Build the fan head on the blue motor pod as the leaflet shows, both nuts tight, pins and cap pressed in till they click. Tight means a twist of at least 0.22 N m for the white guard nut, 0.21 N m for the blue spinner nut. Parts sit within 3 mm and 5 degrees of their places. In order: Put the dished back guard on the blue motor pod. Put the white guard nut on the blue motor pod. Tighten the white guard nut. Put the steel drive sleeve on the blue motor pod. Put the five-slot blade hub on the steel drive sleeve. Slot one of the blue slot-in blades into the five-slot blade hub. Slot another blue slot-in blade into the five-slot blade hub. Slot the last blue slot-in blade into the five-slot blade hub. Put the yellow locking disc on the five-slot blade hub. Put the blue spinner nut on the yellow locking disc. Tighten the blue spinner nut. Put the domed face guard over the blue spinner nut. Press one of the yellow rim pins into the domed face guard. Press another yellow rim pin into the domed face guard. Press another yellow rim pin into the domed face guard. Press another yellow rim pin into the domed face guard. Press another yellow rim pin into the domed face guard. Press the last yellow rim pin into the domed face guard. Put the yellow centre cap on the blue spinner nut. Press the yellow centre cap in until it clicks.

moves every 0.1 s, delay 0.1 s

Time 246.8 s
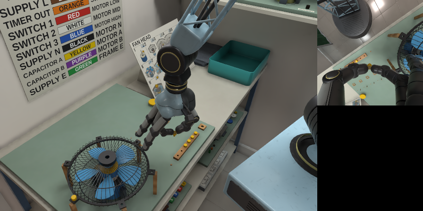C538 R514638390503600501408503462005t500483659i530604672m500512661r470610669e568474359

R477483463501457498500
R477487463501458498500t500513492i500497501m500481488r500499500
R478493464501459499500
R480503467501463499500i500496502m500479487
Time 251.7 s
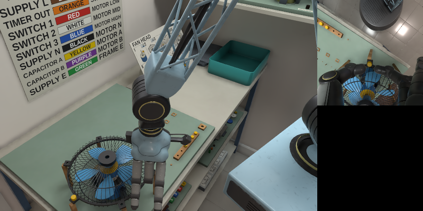C538 R498646363501600508490508401020t500477658i530624657m500520660r470618662e554479353

R510466517499519500500r500503497
R516475526499530500500r500503497
R520487533498538500500
R522498536498543500500r500505496
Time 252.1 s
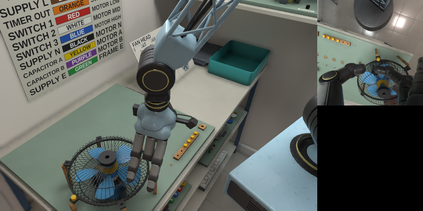C538 R503634372502600506458507409020t500477658i530625657m500520660r470616664e568473354

R523505538499545501500e501500505
R524509539499545501500r500506495
R525511538499544501500r500505496
R524512539500544501500r500505496
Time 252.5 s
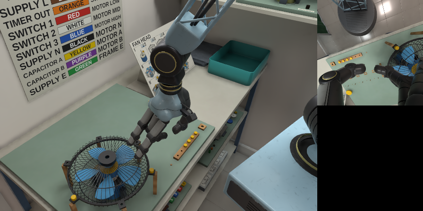C538 R513636388503600501411503455020t500477658i530625657m500520660r470620661e570472357

R524513538500544501500
R524517537501545502500
R524524538501545502500r500502498
R522533534501539501500
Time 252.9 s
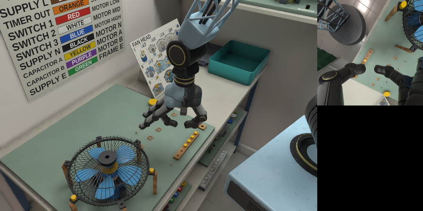C538 R523643404501600499402501520020t500477658i530625657m500520660r470623659e566474363

R517541526501529501500e462521529
R511545517501520501500e462525534
R506544509501510500500e468525538
R502539503e477523538
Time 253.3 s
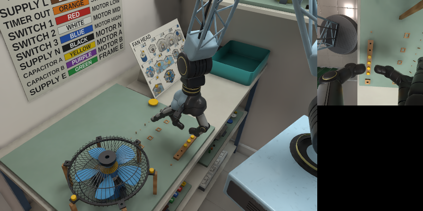C538 R529660414500600499418500558020t500477658i530625657m500520660r470623659e551482376

R500529500e486518530
R500519498e493512521
R500509499e498505511
R500502499500500501500e501501504
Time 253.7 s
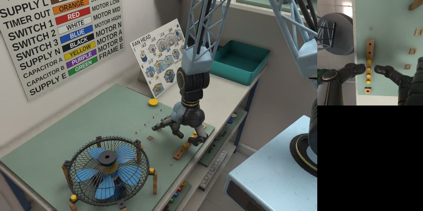C538 R529672414500600500418500558020t500477658i530625657m500520660r470623659e543491388

Re502499501
hold
R500502501
R500509500
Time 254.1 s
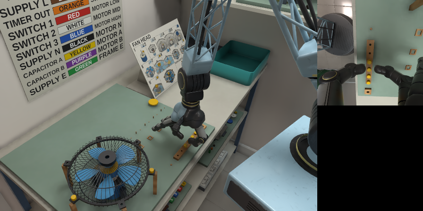C538 R529672414499600500418500558020t500477658i530625657m500520660r470623659e543491389

R500514500
R500515500
R500512500
R500507499
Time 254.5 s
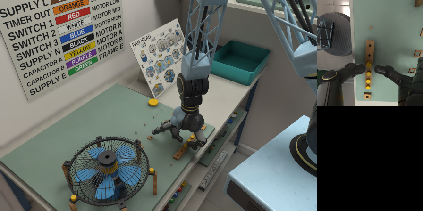C538 R529677415500600500418500558020t500477658i530625657m500520660r470623659e541495395

R500502500
hold
hold
Rt500503500m500498500r500502498
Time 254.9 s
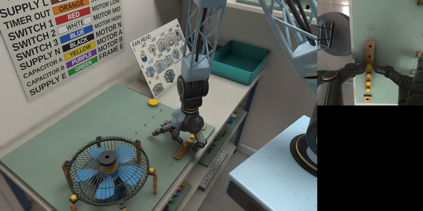C538 R529678415499600500418500558020t500477658i530625657m500520660r470623659e541496397

R500501500t500505500m500495500
Rm500495500
Rt500504500m500495500
Rt500504500m500495500
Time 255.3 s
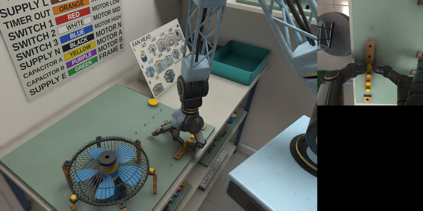C538 R529679415499600500418500558012t500481658i530625657m500516660r470622660e541496397

Rt500504500m500495500
Rt500499499m500495500
Rt500502498i500499501m500497498
Ri500496503m500495497r500501499
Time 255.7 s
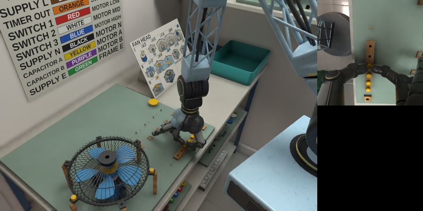C538 R529678415499600500418500558007t500482659i530625657m500512661r470622660e541496397

Rt500505498i500495505r500499500
Ri500494505m500495497r500499501
Ri500494505m500494497r500499500
R500499500t500505497m500493496r500500499
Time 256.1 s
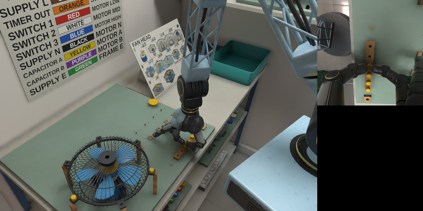C538 R529679415499600500418500558006t500482658i530619662m500512660r470618663e541496397

R500494500t500506497i500496503m500492496r500499501
R499487500500501500500i500496503m500491496r500494504
R494482499500505500500
R487480497500510500500t500507496i500496502m500489494r500496503
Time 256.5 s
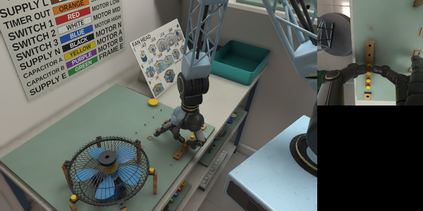C538 R529675414499600500419500559006t500483658i530614666m500512660r470615665e542494394

R478481496500516499500t500508496i500497502m500488493r500496503e492491462
R472481494499521499500i500496502r500495503e491493463
R469481494499524499500t500509495i500496503m500487492e494494467
R468480494499525499500i500496503m500486492r500496502e497495473
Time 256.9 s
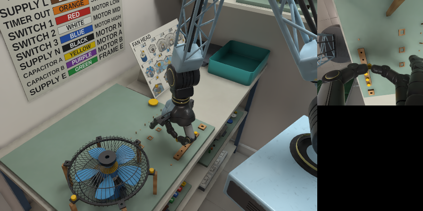C538 R519667412500600499437501578006t500483659i530609668m500512660r470609669e540490380

R467480494499525499500e496496473
R465479493499526499500t500510494i500497501m500485491r500497502
R462477492499529500500t500511494m500484490r500497502
R459475492499532500500i500497501m500483490r500497502
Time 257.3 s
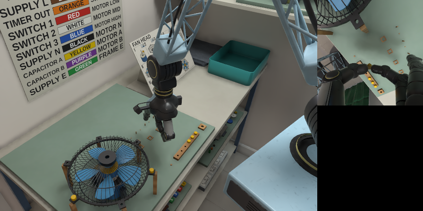C538 R504657409500600497472503596006t500483659i530605671m500512660r470605671e539488367

R456474492498534500500i500497502m500482489r500497502
R454473491498536500500t500512493i500496502r500497502
R453472491499537500500i500496502m500481488r500496502
R453472490499537501500
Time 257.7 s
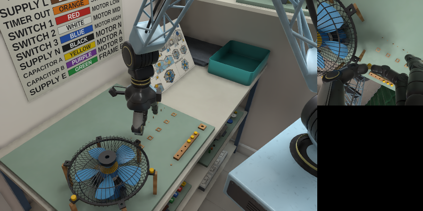C538 R483644404498600494530506595006t500483659i530600673m500512660r470601673e535489350

R452474491498537501500t500513492i500497502m500480487r500497501
R452478491498538501500t500514491i500497502r500497501
R453485491499537502500
R459497492499532502500i500497501m500479486r500497501
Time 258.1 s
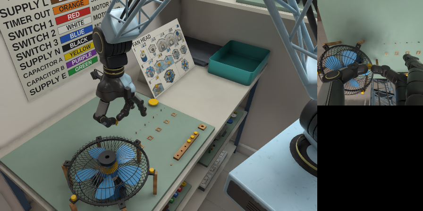C538 R465635401495600494571508570006t500483659i530598675m500512660r470597675e532492342

R467509494499526501500e477521483
R478523497500517501500e477522490
R489530498500508501500e480518497
R497527500500503501500
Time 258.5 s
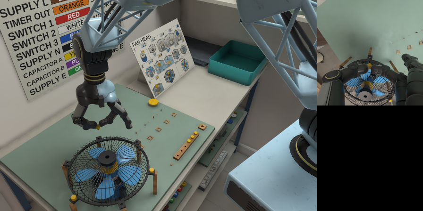C538 R452642398492600495590509542006t500483659i530595676m500512660r470595676e521503335

R500519501
R501509500
R501503500
hold
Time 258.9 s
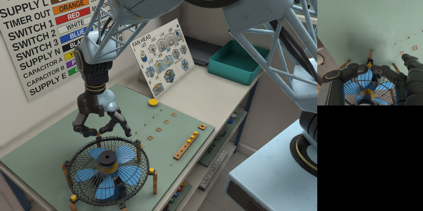C538 R452647398492600495591510541006t500483659i530595676m500512660r470595676e518505335

hold
R501503500
R501506500
R501506500
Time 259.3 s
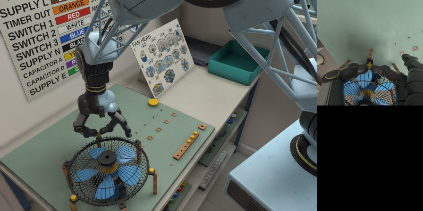C538 R452648398492600495591510541006t500483659i530595676m500512660r470595676e518505336

R500504500
R501504500
R500505500
hold
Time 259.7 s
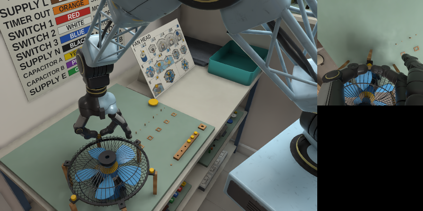C538 R452650398491600495591510541006t500483659i530595676m500512660r470595676e517506336

hold
hold
R501504500
R501506500
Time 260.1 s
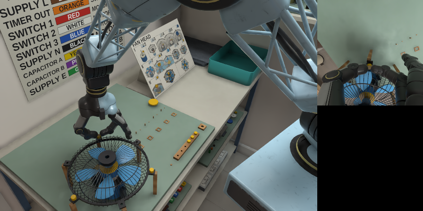C538 R452650398491600495591510541006t500483659i530595676m500512660r470595676e517506336

R501508500
R501509500500500500500
hold
R501505500
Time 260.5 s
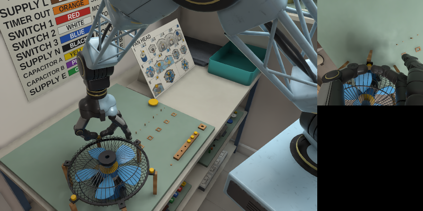C538 R452652398491599495590510541006t500482659i530595676m500512660r470595676e516507336

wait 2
Rt500508496m500489494
Rt500501500m500499500
Rt500499500m500501500
hold
Rt500498500m500501500
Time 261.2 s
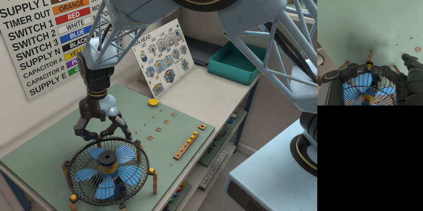C538 R452652398491599495590510541007t500482658i530595676m500512659r470595676e516507337

Rt500498501i500502499m500502501r500502499
Rt500494501i500504498m500507500r500504498
Rt500493501i500515492m500510501r500516492
Rt500493501i500517490m500507501r500520489
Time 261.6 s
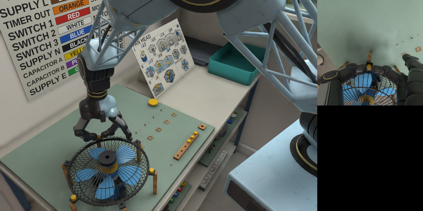C538 R452653398491600495590510541015t500478658i530598674m500516659r470598674e516507337

Rt500497500i500516490m500502500r500516490
Rt500501500i500513491r500513490
Rt500503500i500510493r500509492
R500495500i500508494r500507494
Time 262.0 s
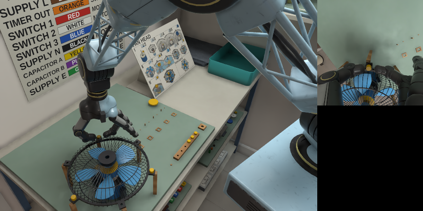C538 R452653398491600495591510541023t500475658i530618662m500521660r470619661e516507337

R500488500
R503480500500498500500
R508473502500495500500
R520475506500488499500
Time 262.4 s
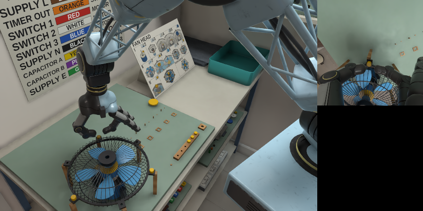C538 R454645398491600495589510544020t500477658i530624657m500521660r470624657e520502336

R535482510500477499500
R547494513501469499500e525478520
R555504515501465498500e523481523
R557511514501464498500e520484526
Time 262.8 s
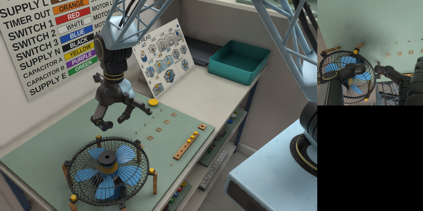C538 R469641403494600494568509572020t500477658i530624657m500521660r470624657e528495342

R557514515502463498500
R557515515502463499500
R557515515502464499500
R556514515502464499500
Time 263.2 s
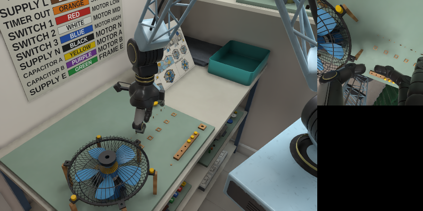C538 R493647409498600495520505598020t500477658i530624657m500521660r470624657e537488354

R554514514502466499500
R551515513502468499500
R544516511501472500500
R538517509501476500500e507501526
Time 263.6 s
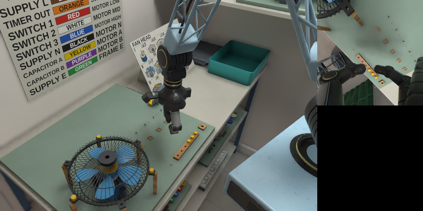C538 R518655416499600498466502594020t500477658i530624657m500521660r470624657e547484371

R534518509501478500500e501504522
R530523508501480500500e495509525
R527529507501483500500e491514532
R519529505501489500500e492515533
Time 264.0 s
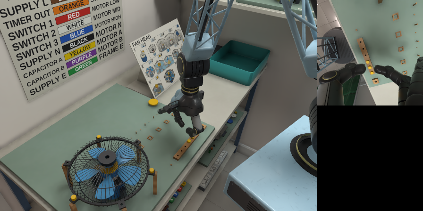C538 R529663419499600499442500582020t500477658i530624657m500521660r470624657e547486379

R510524502500495500500
R504515500500498500500
hold
hold
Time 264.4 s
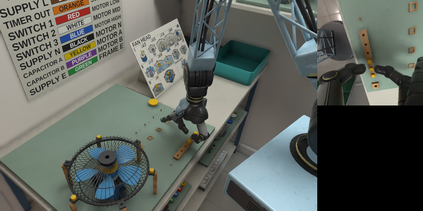C538 R533672420499600500436500577020t500477658i530624657m500521660r470624657e544491392

hold
hold
R499507501
R499514501
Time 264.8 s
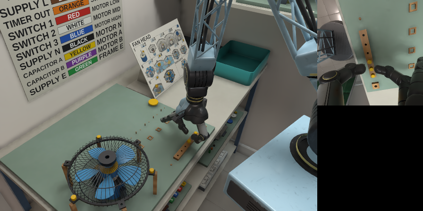C538 R533672420499600500436500577020t500477658i530624657m500521660r470624657e544491391

R500517501
R500514500
R500507499
R500502500
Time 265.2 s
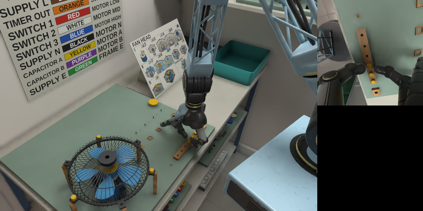C538 R533678421500600500436500577020t500477658i530624657m500521660r470624657e542496399

hold
hold
R500501500t500503500m500497501
Rt500504500m500496501
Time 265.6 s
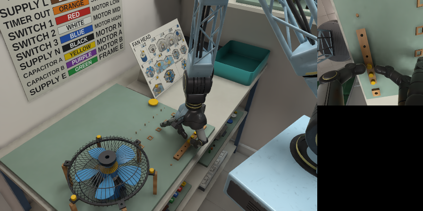C538 R533678420499600500436500577020t500477658i530624657m500520660r470624657e542496400

R500501501t500504500m500495500
R500500501t500504500m500494500
Rt500504500m500495500
Rt500501500m500495500
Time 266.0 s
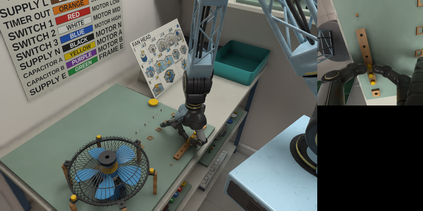C538 R533679421499600500436500577010t500481658i530624657m500514660r470624657e542497400

Rt500498500m500495500
Rt500502498m500496498
Rt500504498i500498502m500496497r500497503
Rt500505498i500497503m500496497r500496504
